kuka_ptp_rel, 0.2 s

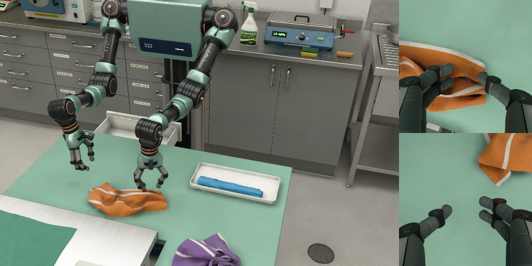R joints 36 -3 70 13 -108 6, 586 -154 920, -5 26 -96, 100 0 -5, 40, tips 0 -29 146, 12 28 146, -12 28 147. L joints 40 -14 58 -9 -98 -56, 612 110 895, 0 -2 -100, -44 90 -2, 35, tips 0 27 146, 12 -26 146, -12 -26 147. Torso joints 780. Base. Camera 1689 589 1884, -81 -23 -55, -28 96 1

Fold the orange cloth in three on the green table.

R: GRIP(40.4)
L: PTP_REL {A1 -0.22, A2 0.02, A3 -0.37, A4 -0.01, A5 0.59, A6 0.04}
L: GRIP(35.6)
